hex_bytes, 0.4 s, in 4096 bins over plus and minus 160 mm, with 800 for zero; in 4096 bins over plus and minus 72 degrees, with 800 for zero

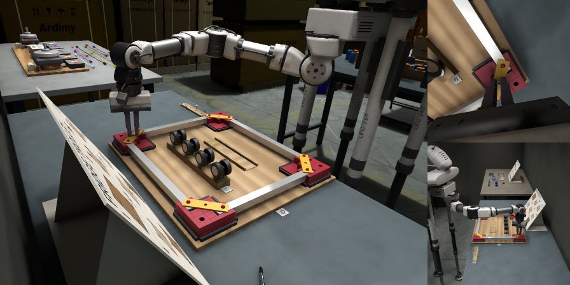R -226 373 792, 0 100 0, -96 0 -27, 10. Base. Camera 420, 2 45 89, 100 -5 0

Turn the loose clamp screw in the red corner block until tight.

7FD801802801802A36C6E800800800
